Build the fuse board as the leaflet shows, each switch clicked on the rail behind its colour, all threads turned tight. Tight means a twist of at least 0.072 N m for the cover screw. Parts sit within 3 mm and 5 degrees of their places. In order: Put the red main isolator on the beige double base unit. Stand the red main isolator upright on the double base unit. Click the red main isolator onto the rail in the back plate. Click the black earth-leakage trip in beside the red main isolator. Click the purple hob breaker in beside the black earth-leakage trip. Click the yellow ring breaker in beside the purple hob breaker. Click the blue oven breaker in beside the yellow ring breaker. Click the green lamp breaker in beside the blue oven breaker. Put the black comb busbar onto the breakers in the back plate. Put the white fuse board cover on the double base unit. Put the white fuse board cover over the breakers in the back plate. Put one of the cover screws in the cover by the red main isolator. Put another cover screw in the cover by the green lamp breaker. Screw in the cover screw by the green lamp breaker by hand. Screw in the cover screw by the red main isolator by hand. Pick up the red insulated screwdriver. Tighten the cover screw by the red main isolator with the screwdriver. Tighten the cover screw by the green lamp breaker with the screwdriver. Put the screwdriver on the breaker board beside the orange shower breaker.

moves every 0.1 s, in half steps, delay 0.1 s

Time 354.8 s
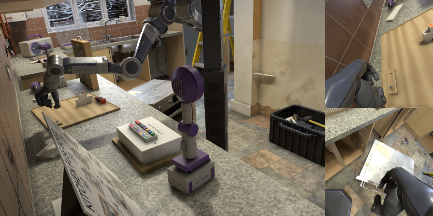C522 R483578714521592467437539568008t518531606i518564608m507543574r490540566l478539559e561545733 L364603531500600500586500449008t517469606i518437608m506456574r490460566l478461560e458566536

L501546502
L502542499
L503524501
L503506501
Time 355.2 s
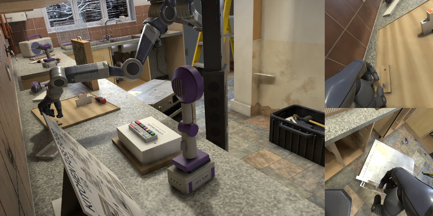C522 R483578714521592467437539568008t518531606i518564608m507543574r490540566l478539559e561545733 L364614532500600500586500449008t517469606i518437608m506456574r490460566l478461560e459567537

hold
hold
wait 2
L500498500
L498498501
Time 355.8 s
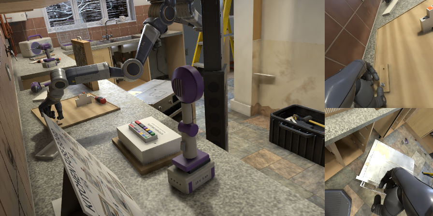C522 R483578714521592467437539568008t518531606i518564608m507543574r490540566l478539559e561545733 L364615532500600500586500449008t517469606i518437608m506456574r490460566l478461560e459568537

hold
hold
hold
L503506501
L504514502
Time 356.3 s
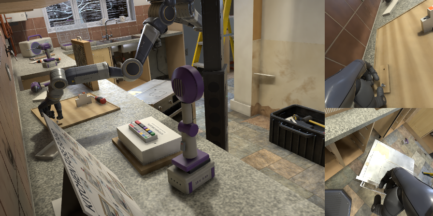C522 R483578714521592467437539568008t518531606i518564608m507543574r490540566l478539559e561545733 L364615532500600500586500449008t517469606i518437608m506456574r490460566l478461560e458567537

L504516502
L503512501
L503508501
L503504501
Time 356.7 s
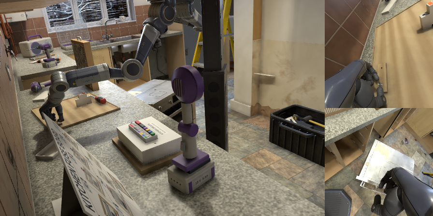C522 R483578714521592467437539568008t518531606i518564608m507543574r490540566l478539559e561545733 L364619532500600500586500449008t517469606i518437608m506456574r490460566l478461560e458568538

hold
hold
Lt500496501i501505500
hold
Lt500496500i501506500
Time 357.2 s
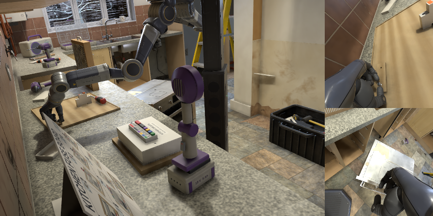C522 R483578714521592467437539568008t518531606i518564608m507543574r490540566l478539559e561545733 L364619532500600500586500449005t517468607i518439608m506456574r490460566l478461560e459568538

Li500505500
Lt500498500i500505500
Lt500499500i500501500
Lt500500499i500502498m500500499r500500499l501500499
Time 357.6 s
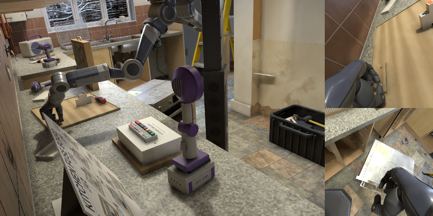C522 R483578714521592467437539568008t518531606i518564608m507543574r490540566l478539559e561545733 L364619532500600500586500449000t517465607i518444609m506456574r490460566l478461560e459568538

Lt501499497i501503497m500500497r500500497l501500497
Lt501499498
Lt501497499i501504499m500500497r500500497l501500497
Lt500497500m500500497r500500497l500500497
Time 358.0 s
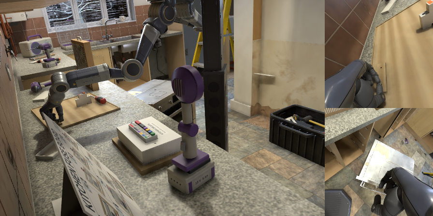C522 R483578714521592467437539568008t518531606i518564608m507543574r490540566l478539559e561545733 L364619532500600500586500449000t518465605i519445607m507456572r490460564l479461557e459568538

Lm500500497
Lm500500497r500499497l500499498
Lt500497499m500500497
Lm500500497l500499499
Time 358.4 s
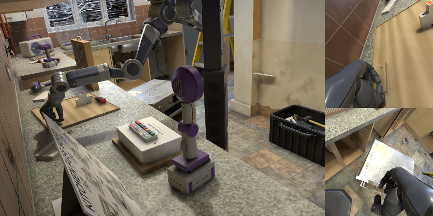C522 R483578714521592467437539568008t518531606i518564608m507543574r490540566l478539559e561545733 L364619532500600500586500449000t518465606i519446608m507456568r490460560l479461554e459568538

R497500495501498502500t500502501i501495500
R473502465504490502500t500503501 L502496499m500499499r499499499l500499499
R446504435508480505500t500503500i501495500 L502490499
R433506422510474508500t500503500i500496500 L500486500
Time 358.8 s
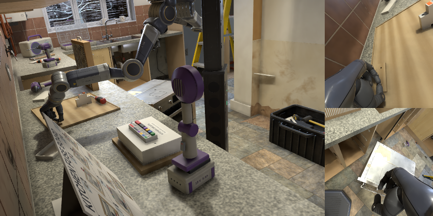C522 R479579709522593470433537565004t518533607i519560608m507543574r490540566l478539559e557545735 L365619532500600500586500449000t518465606i519446608m507456565r490459559l478459553e459568538

R432506420508474509500t500503500i500498500e388500522 L500482500
R435506421508476509500e383496514 L502476499
R436506422508476509500t500500499i500499499e381498500 L503468498i500502499m500501501r500500501l501500501
R436506422507474510500t500500498i500497498m500500499r500500499l501501499e385500488 L504450500m500501502l501501501
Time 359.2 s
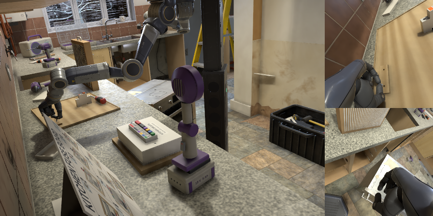C522 R463580692521596481420528553000t518536607i519557608m507543574r490540566l478539559e532545740 L364614532500600500586500449000t518464606i519446608m507455565r490459558l478459553e459568537

R436506422507474510500t500501500i499500500m500500501r500500501l501500500e390498481 L503434501
R436506422507476510500t500501500i500499500m499500500r499500500e396496472 L503422501i500502499r500500501l500501501
R436506422505476511500t500503499i500498499m500500498r500501498l500500498e405494464 L503416501
R436506422505474511500t500500499i500499500m500501500r500501500l500500501e413494461 L504408502
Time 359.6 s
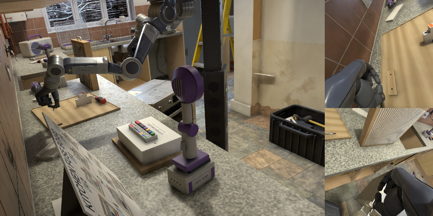C522 R448582675517598490409520537000t518536606i519556608m506543574r490540566l479539559e507545736 L364599532500600500586500449000t518464606i519447608m507456567r490459560l478460554e458566535

R437506424505474511500t500501501i500501501m500500501r500500501l500500501e420494457 L505406508500498500500
R437506424503476512500t500500501e427494454 L514420536500492500500
R437506424503476512500e435494451 L522446567500486500500
R438506426503474512500e441492450 L529474589500482500500
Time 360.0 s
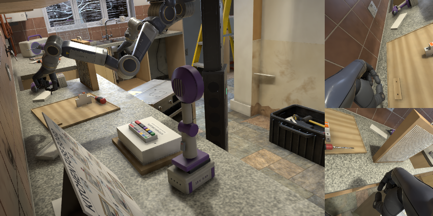C522 R432584657511599496403512519000t518537606i519556608m506543574r490540566l479539560e488543726 L366582537499600500588500453000t518464606i519447608m507456567r490459560l478460555e456563533

R436506427501474513500e448490453 L531492599500480500500
R436506427501474513500 L530500602502480499500
R439504432501478513500 L531498599502478499500i500503499
R464502459499486510500 L531498599500478500500t500497499
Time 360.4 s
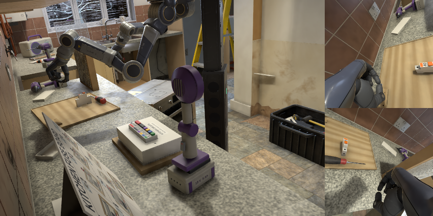C522 R417586640503600500400503500000t518537606i519556608m506543574r490540566l479539560e476541714 L372580559499600500595501468000t518464606i519447608m507456567r490459560l478460555e460570540

R491500489 L532500601500480500500i501504498m500499499r500500499l501499499
L533498603500480500500r500499498e496512534
L533498603499478498500e489506531
L531498599501478497500m500500499l500500499
